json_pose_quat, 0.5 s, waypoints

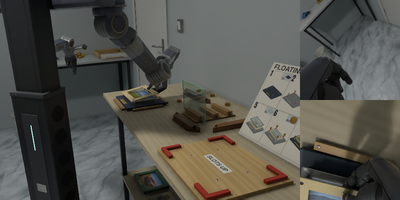R 528 -146 65, -32 82 -47, 18 -44 -88, 0, tips 14 39 123, 24 50 125, 5 51 125, -10 43 56, -22 42 51. L 664 467 113, 0 0 -100, -83 -56 0, 25, tips 15 -19 125, 15 -75 126, 6 -43 74, -10 -40 66, -22 -39 60. Base. Camera -875 -806 463, 87 41 -28, 41 -91 -5
{"right": {"position": [0.528, -0.146, 0.065], "rotation": [0.505, -0.843, -0.160, 0.093], "gripper": 0.000, "thumb": [0.014, 0.039, 0.123], "index": [0.024, 0.050, 0.125], "middle": [0.005, 0.051, 0.125], "ring": [-0.010, 0.043, 0.056], "little": [-0.022, 0.042, 0.051]}, "left": {"position": [0.664, 0.467, 0.113], "rotation": [0.001, -0.884, 0.468, 0.002], "gripper": 0.025, "thumb": [0.015, -0.019, 0.125], "index": [0.015, -0.075, 0.126], "middle": [0.006, -0.043, 0.074], "ring": [-0.010, -0.040, 0.066], "little": [-0.022, -0.039, 0.060]}, "base": [0.000, 0.000, 0.000]}

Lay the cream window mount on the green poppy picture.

{"right": {"position": [0.531, -0.148, 0.066], "rotation": [0.496, -0.849, -0.162, 0.091], "gripper": 0.001, "thumb": [0.013, 0.036, 0.123], "index": [0.017, 0.054, 0.125], "middle": [0.005, 0.054, 0.125], "little": [-0.021, 0.041, 0.051]}, "left": {"gripper": 0.024, "thumb": [0.015, -0.020, 0.125], "little": [-0.021, -0.039, 0.060]}}
